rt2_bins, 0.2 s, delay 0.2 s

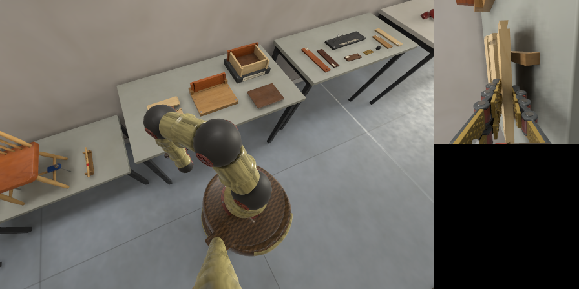R 609 19 42, 92 -27 -30, -28 10 -95, 16. Base. Camera 25 153 986, 33 -28 -90, -64 -77 0

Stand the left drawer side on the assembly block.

0 128 128 128 128 128 128 255 128 128 128
